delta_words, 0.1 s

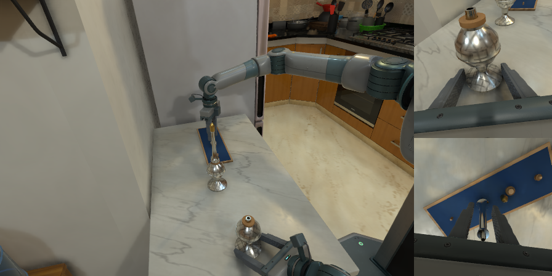R -26 604 960, 0 100 1, 41 0 91, 39. L 69 650 408, -56 46 70, 78 0 62, 78. Base. Camera 667, -5 54 84, 100 9 0

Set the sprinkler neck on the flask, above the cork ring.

R right 0 tipaway 0 L right 0 tipaway 0 close 10 B500500500
